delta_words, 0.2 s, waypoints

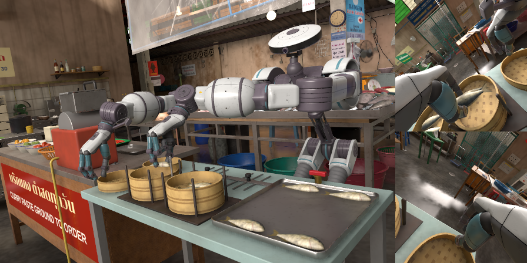R -412 305 1165, 0 100 0, -70 0 -71, 18, tips 21 39 153, 30 77 154, 6 78 154. L -154 260 1082, -6 98 -16, 70 16 70, 16, tips 22 -34 153, 23 -84 155, 9 -56 79. Base. Camera 379, -2 15 99, 99 11 0

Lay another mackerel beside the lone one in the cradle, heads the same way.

R right 1 down 9 away 3 close 1t500500500i500500500m500501500 L down 8 close 15t501489497i502511497m500500500 B500500500
